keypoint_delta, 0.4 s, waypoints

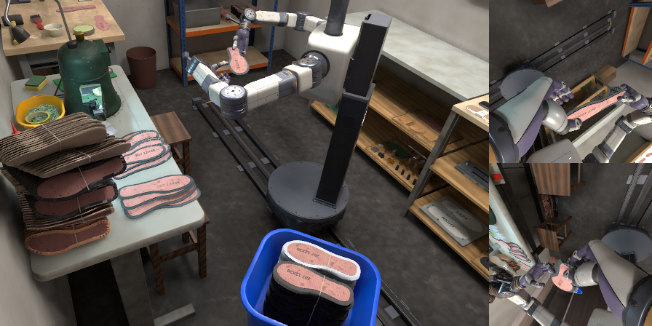R -6 785 1769, -19 -2 -98, -14 99 1, 0, tips 15 40 125, 21 55 126, 4 54 125, -12 50 122, -28 52 109. L -39 799 1585, 70 -6 71, 11 -98 -19, 47, tips 15 -16 125, 21 -78 125, 4 -78 125, -13 -78 122, -28 -80 109. Base. Camera 1706, 4 65 76, 100 -6 0

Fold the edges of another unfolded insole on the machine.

R496497495542502496541502496t500515494i499492497m500497499r500498499l500500500 L506497514513508485514499483t500500500m500500500r500500500l500500500 B500500500
